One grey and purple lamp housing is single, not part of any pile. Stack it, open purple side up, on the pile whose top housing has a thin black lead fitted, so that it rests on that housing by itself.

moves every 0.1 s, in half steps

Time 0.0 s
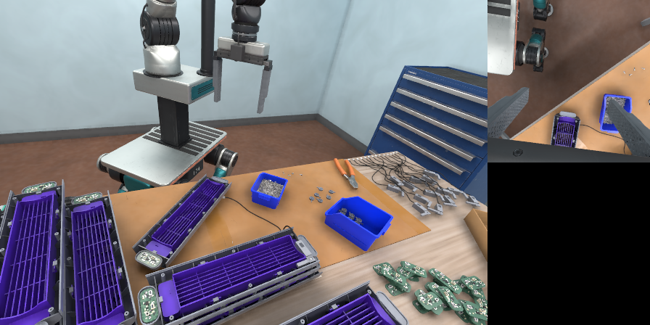C533 R504565422500600500592500460128e452449477

R500500500500500500460
R490506488499500496460
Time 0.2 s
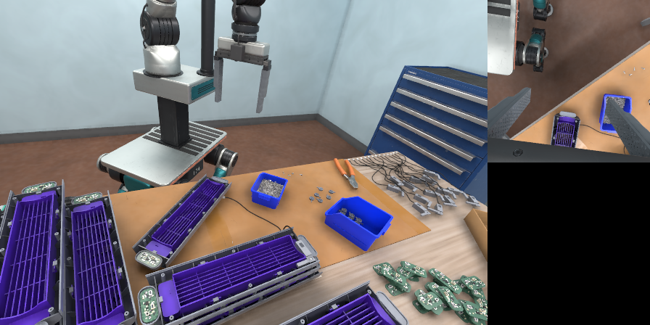C533 R504565422500600500592500460111e452449477

R474518468496500491460
R455530443493500485460
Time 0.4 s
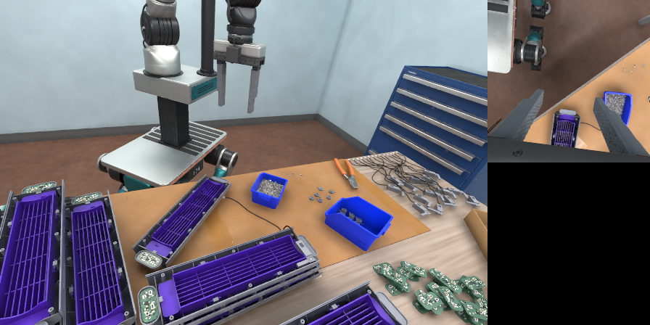C533 R501567419503600499592497460071e451449476

R444538425491500481460
R436544414490500477475
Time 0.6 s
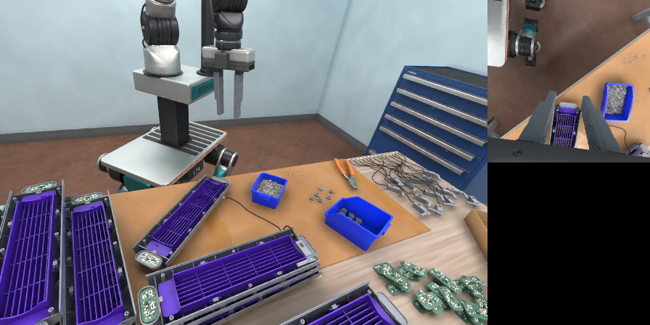C533 R496570412509600496591490460036e449449474

R431548409490500477500
R430550407489500475500
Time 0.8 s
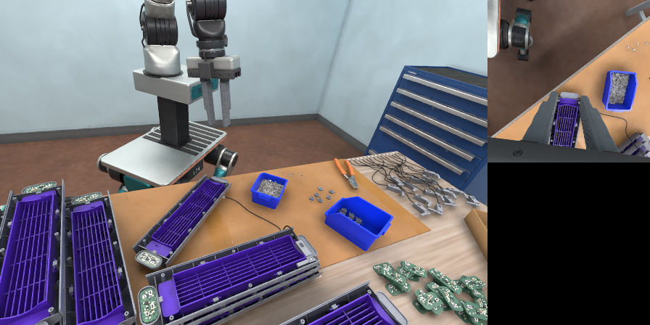C533 R490575404516598493590483461036e445450470

R432550407487500476500
R432552407487500476500
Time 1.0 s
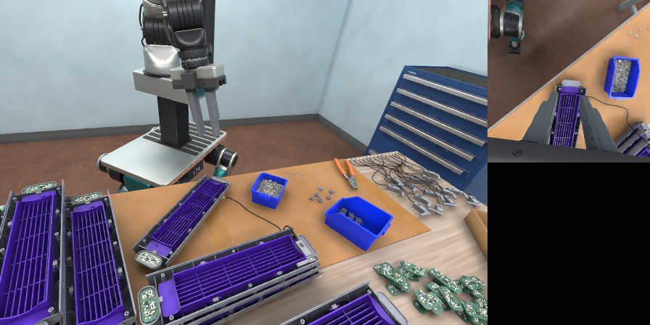C533 R484579395524597490589474461036e441452464

R433552409487500476500
R436556406487500476500
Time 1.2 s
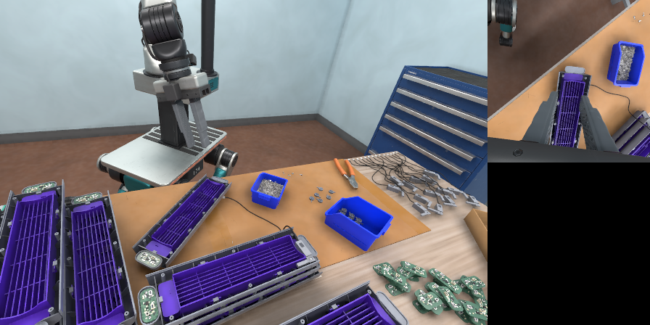C533 R478584387530594487587467462036e435455458

R440558407488500478500
R447562412490500477500
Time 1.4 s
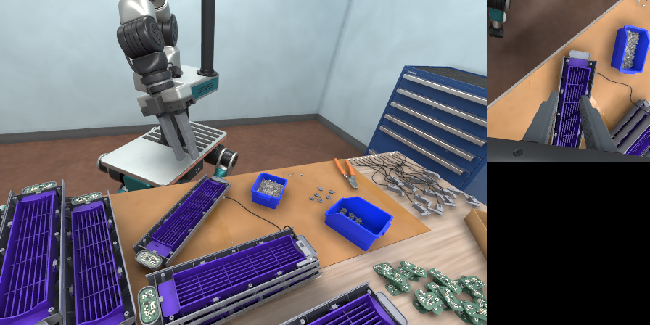C533 R473589379537592484584460464036e428460451

R457562418490502479500
R472562434493502483500
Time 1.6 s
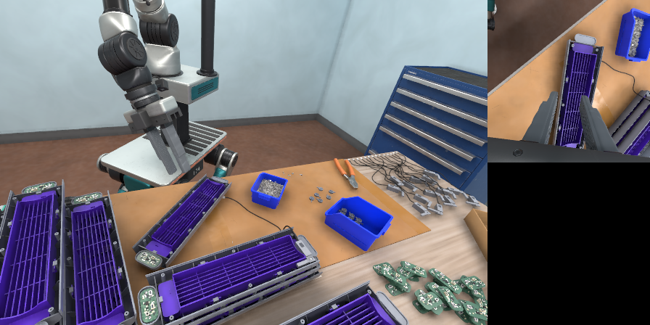C533 R469595372542589482581454464036e420466444

R491558451494500489500
R503544471
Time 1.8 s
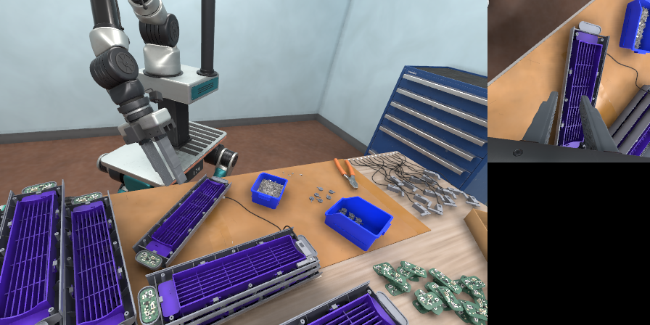C533 R469600368545587481580451465036e415472439

R503526485
hold
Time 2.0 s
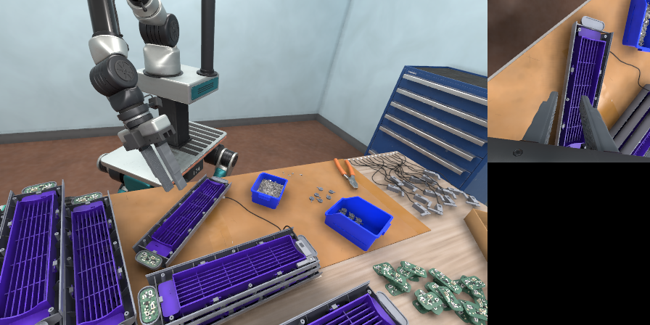C533 R469602367545587480580451466036e415475436

hold
hold
R508514497
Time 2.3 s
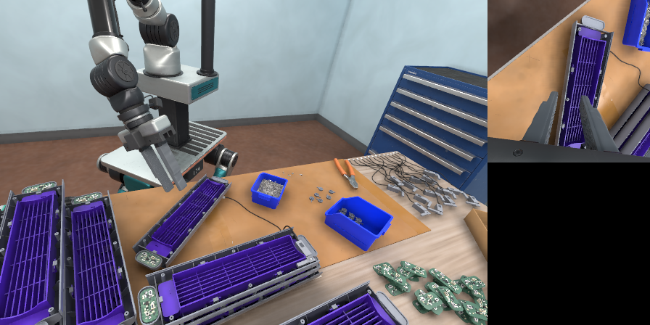C533 R469602367545587480580451466036e414475436

R515530493500500500497
R521542492
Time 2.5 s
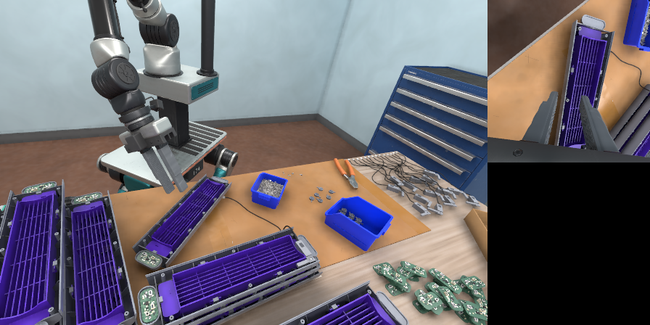C533 R470604367545587480580451465036e415477435

R523542492
R519534492500500500497
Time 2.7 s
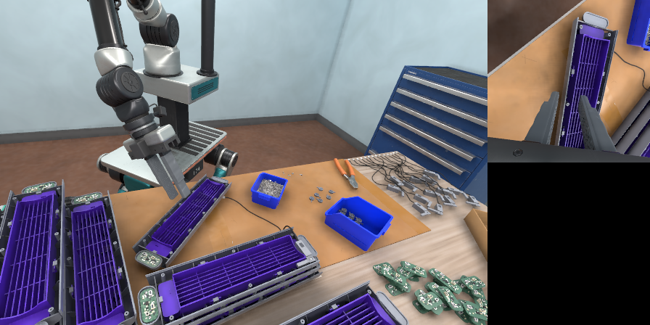C533 R472608366545587480580451466033e416480433

R513526494
R507514495
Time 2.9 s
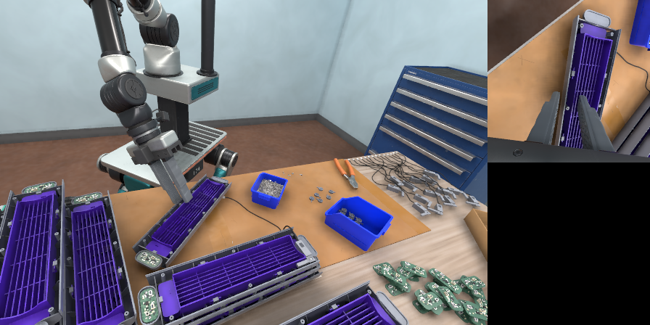C533 R474610365545587480580451465030e417482431

hold
hold
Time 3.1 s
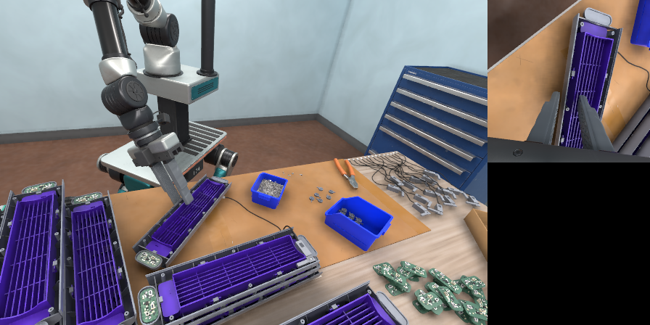C533 R474611365545587480580451466030e417483431

R500502500500502500497
hold
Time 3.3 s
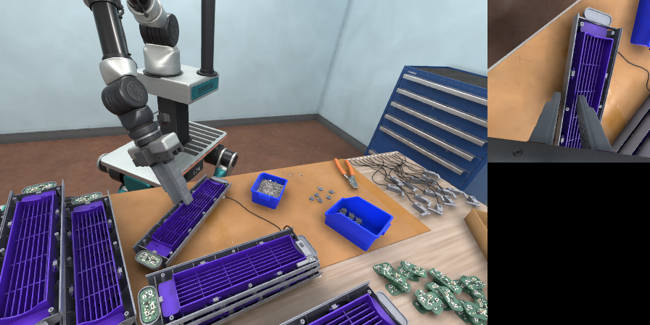C533 R474611365545587480580451465027e417483431

R500500502500500500497
hold
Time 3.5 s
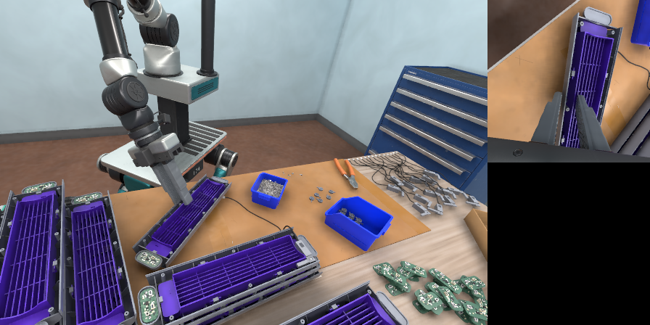C533 R474611365545587480580451465024e417483431

R500500500500500500497
R500500500
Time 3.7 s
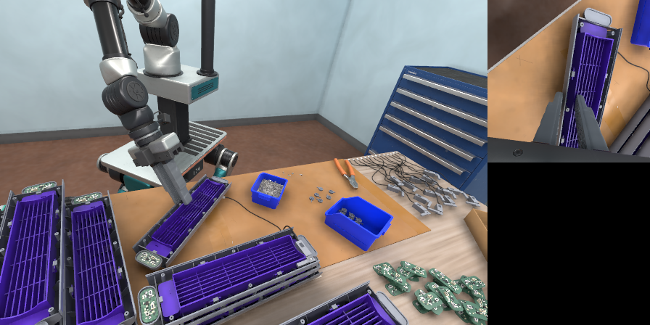C533 R474611365545587480580451465021e417483431

R500500500500500500497
hold
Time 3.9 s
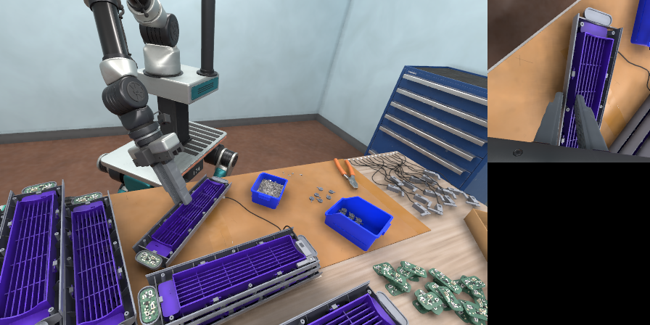C533 R474611365545587480580451465020e417483431

R500500500500500500497
hold
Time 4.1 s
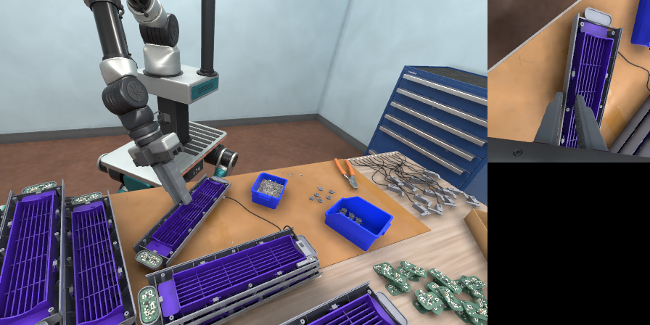C533 R474611365545587480580451465020e417483431

R500500500500500498497
hold
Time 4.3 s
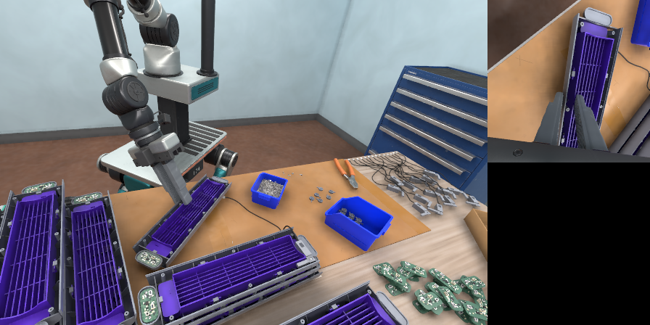C533 R474611365545587480580451465020e417483431

R500500500500500500497
hold
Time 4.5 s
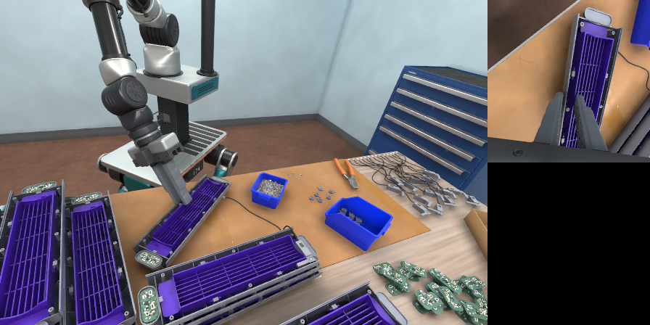C533 R474611365546587480579450465020e416483431

hold
hold
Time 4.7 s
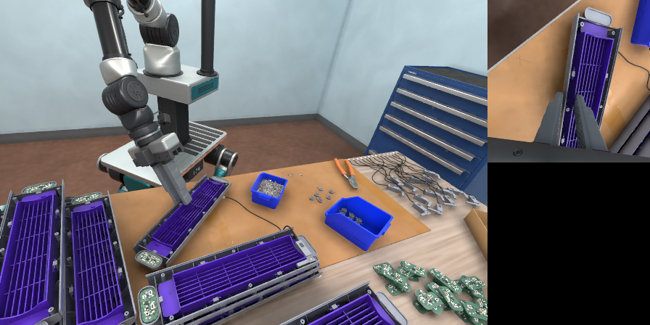C533 R474611365545587480580451465020e417483431

R500478500
R500452500
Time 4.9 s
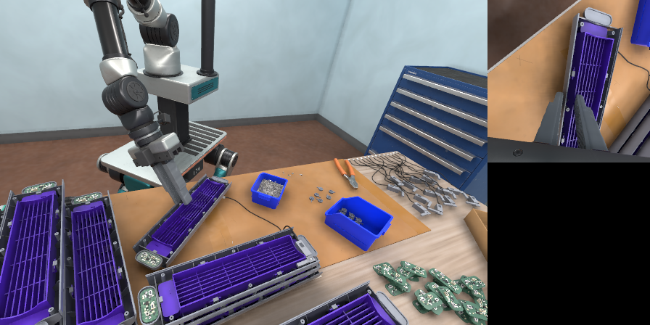C533 R474611365545587480580451465020e417482431

R500418500
R502398498
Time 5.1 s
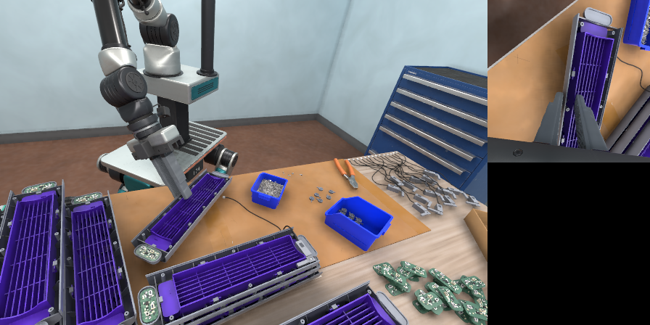C533 R474605365545587480580451465020e418478434

R508386486500506500500
R520386474500512500500
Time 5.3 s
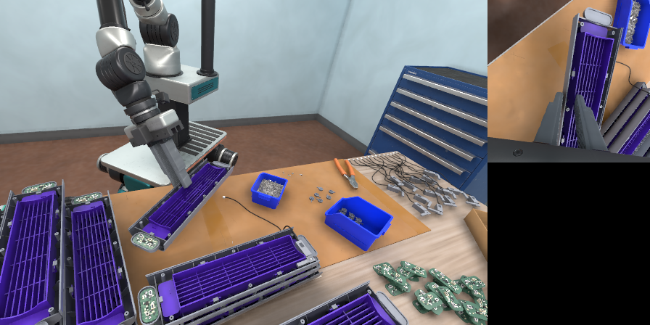C533 R474595365545587480579451464020e420472438

R542404450500524500500
R558426430500534502500
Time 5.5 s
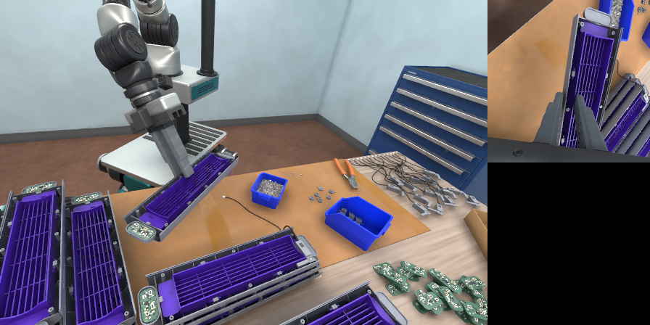C533 R477585361544587477577451460020e424468442

R570454416502540502500
R575472409502542502500
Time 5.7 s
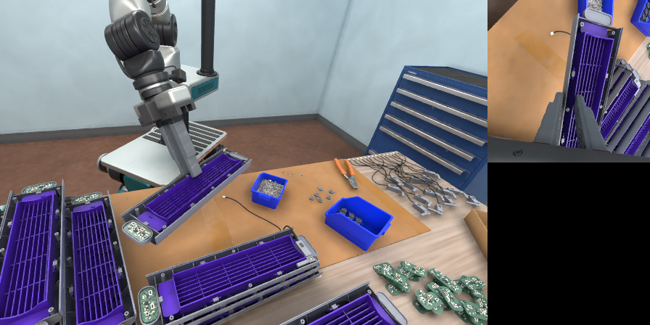C533 R483580354540588473572452450020e433468442

R576488405502544502497
R578496402500546502500
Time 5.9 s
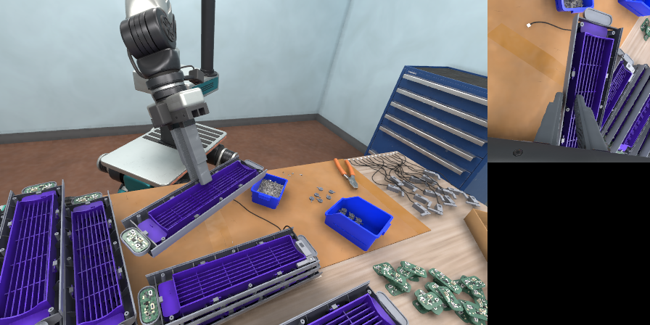C533 R489579346536588469565453441020e442472440

R578502402501546504500
R574506403501544504500
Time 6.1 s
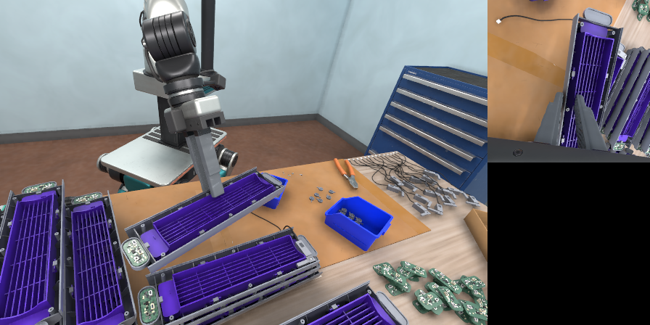C533 R496579337530589465557454432020e452478438

R569512410498540502500
R561518422498534502497
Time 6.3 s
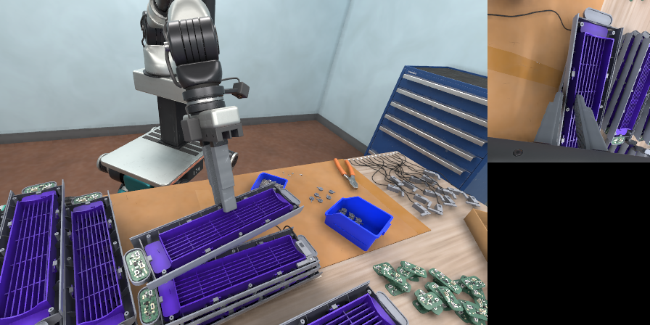C533 R503580329524590463548455425020e460488435

R546526441498526500500
R531532458498518500500
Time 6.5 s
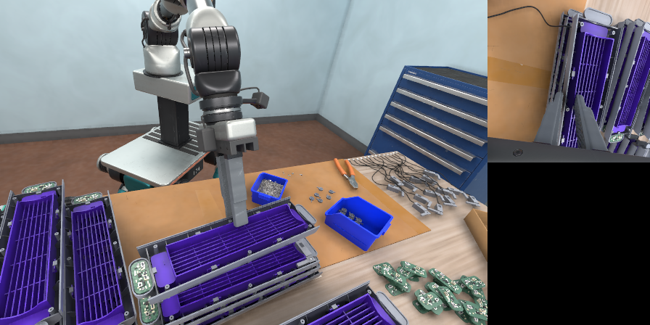C533 R508582323520590461541456421020e465498432

R514524477498510500500
hold
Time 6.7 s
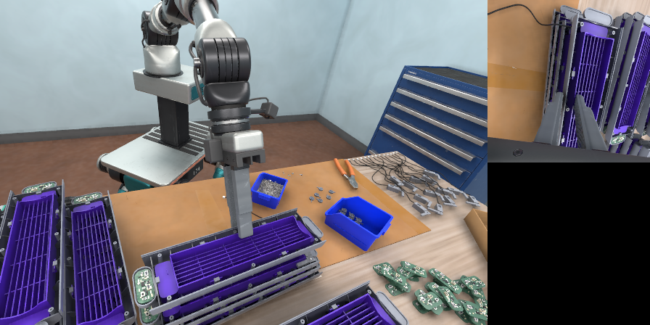C533 R509584321519590460538456419020e466504431

R501502496
hold
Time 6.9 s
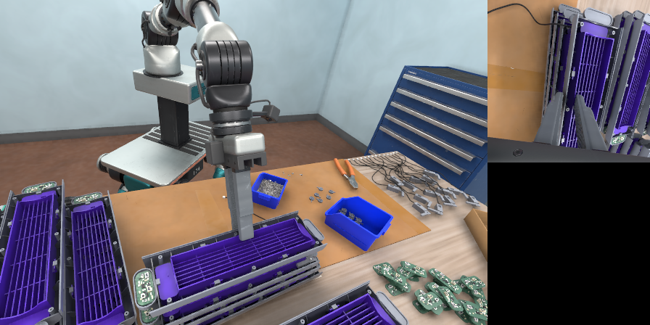C533 R509585321518590459538455419020e467504431

hold
R500512500500500500500
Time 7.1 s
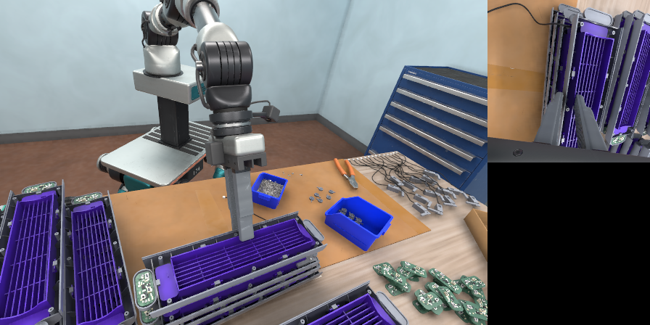C533 R509585321519589459538455419020e467504431

R500522500502500500500
R500528500
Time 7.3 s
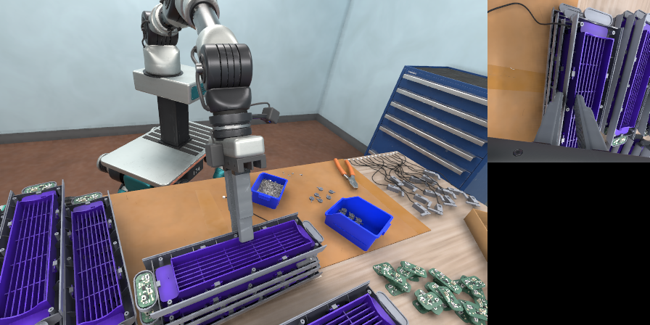C533 R510587321519590460538456419020e467506430

R500522498
hold
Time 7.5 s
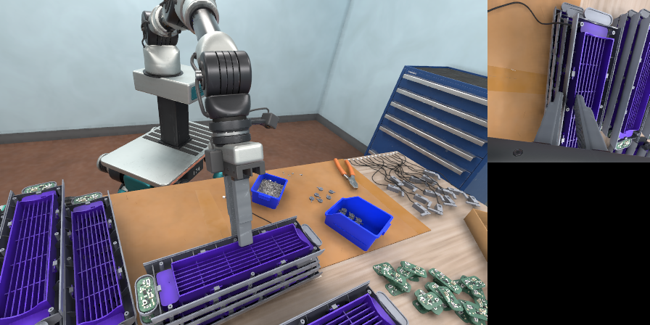C533 R509589321519590460538456419020e466507430

hold
R500502500
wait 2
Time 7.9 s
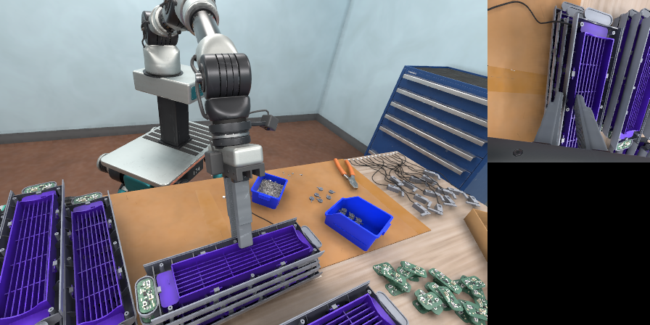C533 R510589320519590460538456419019e467508430

R500502500500500500520
hold
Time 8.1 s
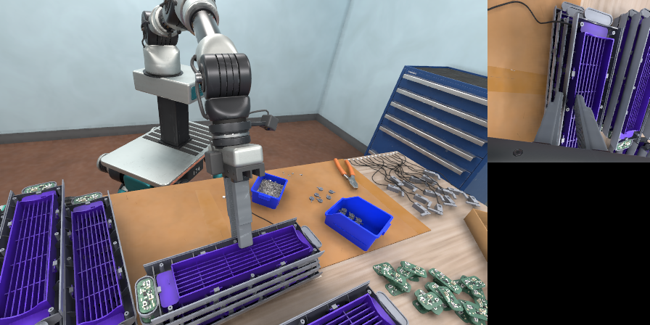C533 R510589320519590460538456419019e467507430

hold
hold
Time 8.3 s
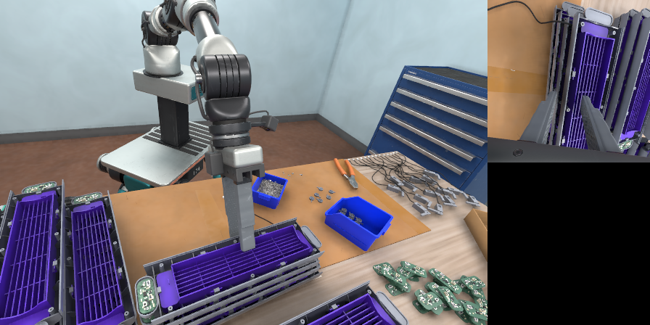C533 R510590320519590460538456419039e467508430

R497490505
R494474511
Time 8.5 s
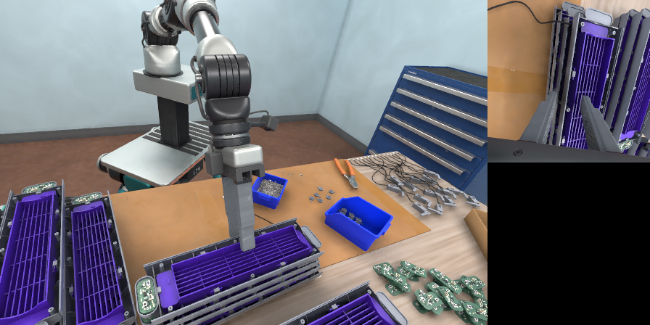C533 R509589321519590460538456419039e467507430

R490450522
R487430531
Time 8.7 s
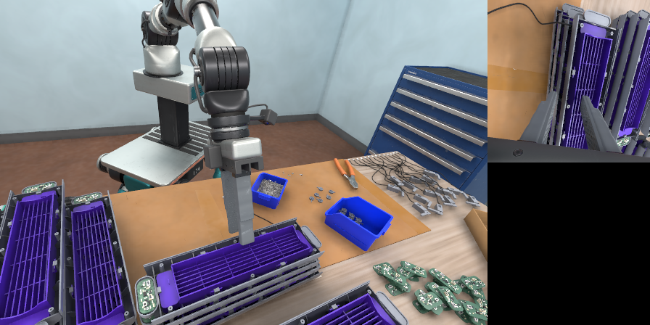C533 R509586322519590460538456419039e466502431

R484414537502500502540
R483406542502500502540
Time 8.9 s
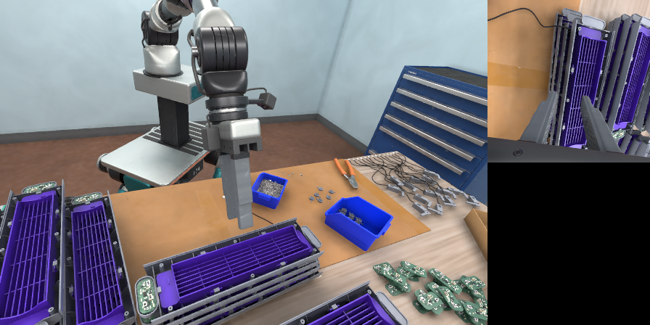C533 R507579325519590460538456419041e466494435

R481410540502500502540
R482418536500500500540
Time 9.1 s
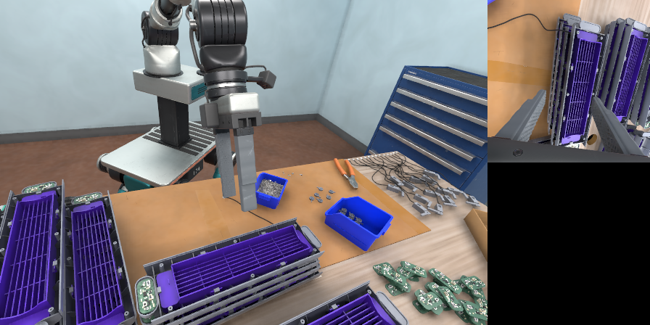C533 R506570329518590460538456419081e465487438

R487440527500500500540
R493466518500500500526
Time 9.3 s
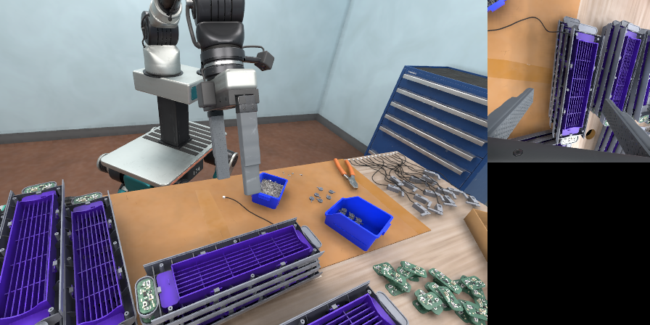C533 R504564331519590460538456419121e464481441

hold
hold
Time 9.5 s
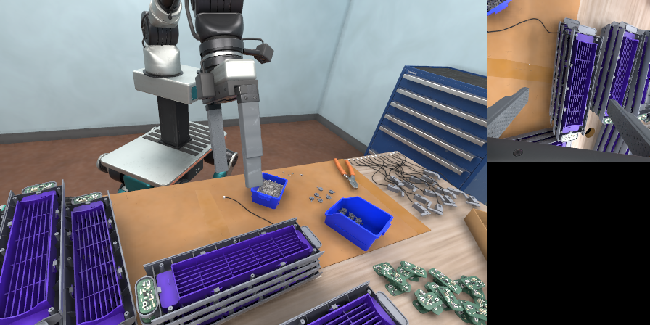C533 R504562332519590460538456419128e464480442

hold
hold
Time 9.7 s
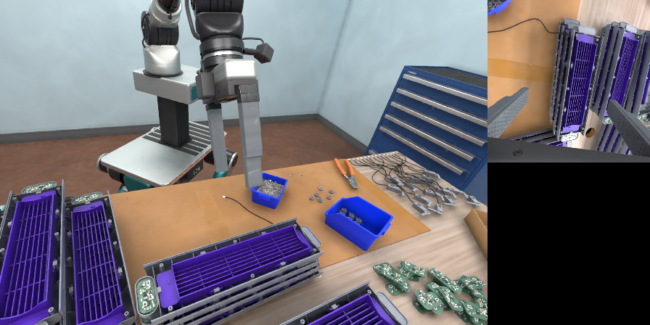C533 R504562332519590460538456419128e464480442

hold
hold
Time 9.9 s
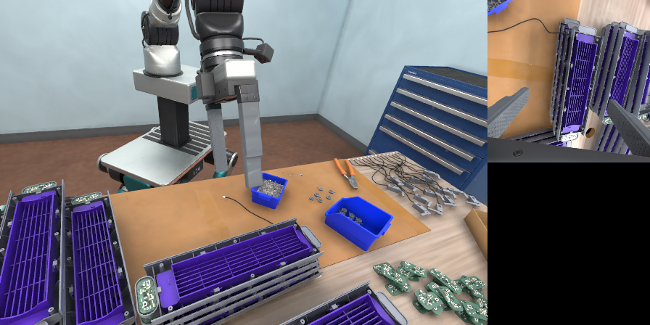C533 R504562332519590460538456419128e464480442

hold
hold
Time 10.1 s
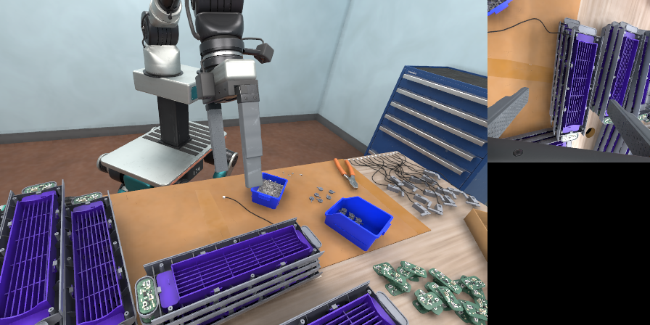C533 R504562332519590460538456419128e464480442

hold
hold
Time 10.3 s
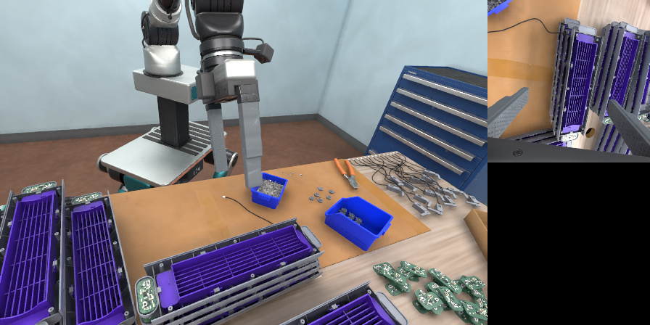C533 R504562332519590460538456419128e464480442

done
